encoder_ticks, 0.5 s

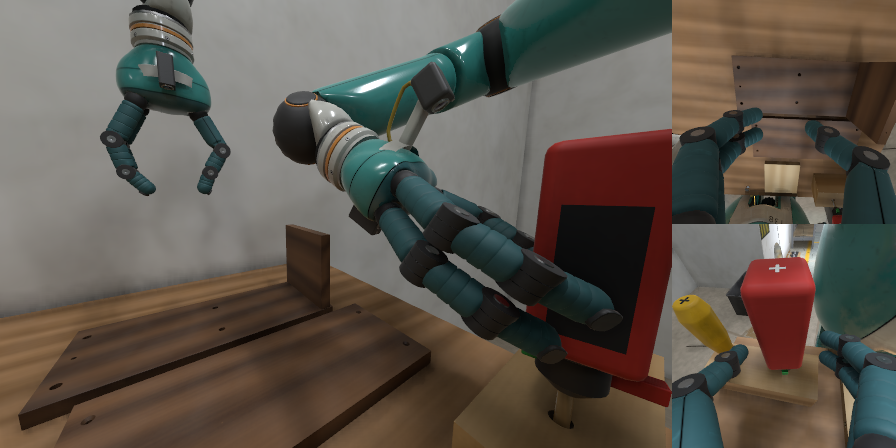R joints 119 70 -102 126 143 -97 -32, 209 -219 153, -84 -20 -50, -23 97 -1, 75, tips 0 -47 146, 12 45 147, -12 45 147. L joints 127 30 -74 70 -78 98 -21, 529 -49 214, 0 0 -100, 0 -100 0, 44, tips 0 31 145, 12 -30 147, -12 -30 146. Torso joints 395. Base. Camera 174 -52 201, 82 -56 -14, -57 -83 0
3397,2849,889,3485,3678,944,1685,75,0,-47,146,12,45,147,-12,45,147,3494,2387,1211,2843,1158,3162,1813,44,0,31,145,12,-30,147,-12,-30,146,395,0,0,2048

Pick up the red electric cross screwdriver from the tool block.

3385,2857,886,3511,3664,963,1693,68,0,-43,146,12,41,147,-12,41,147,3494,2387,1211,2843,1158,3162,1813,43,0,31,145,12,-30,147,-12,-29,146,395,0,0,2048
